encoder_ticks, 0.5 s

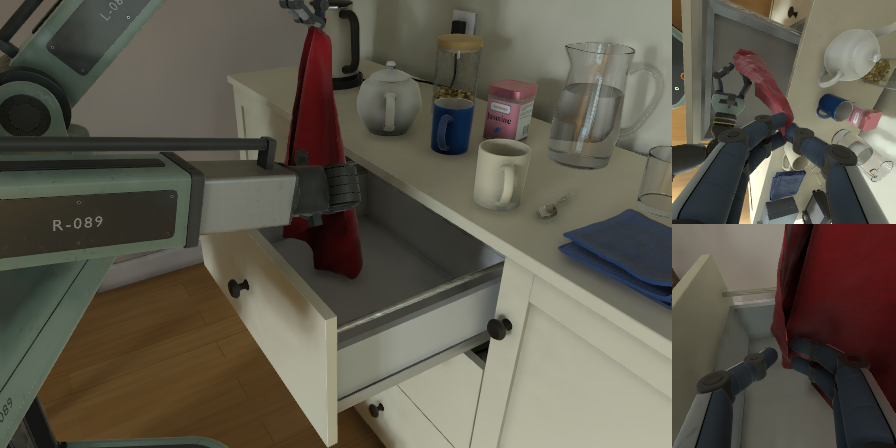R joints -37 76 114 60 -71 -5, 384 330 762, -33 78 -54, 92 39 0, 13, tips 0 -15 145, 12 15 146, -12 15 146. L joints 23 132 38 -2 -112 -164, 439 340 1096, 30 16 -94, 72 61 33, 0, tips 0 7 147, 12 -3 148, -12 -4 148. Torso joints 511. Camera 436 -549 1225, 3 87 -50, 100 -4 0
1630,2914,114,2733,1238,1990,13,0,-15,145,12,15,146,-12,15,146,2305,3546,38,2027,774,185,0,0,7,147,12,-3,148,-12,-4,148,511

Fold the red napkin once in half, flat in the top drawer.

1603,2886,65,2781,1418,2052,13,0,-15,146,12,14,147,-12,15,147,2304,3546,38,2026,775,185,0,0,-2,143,12,4,145,-12,3,145,511
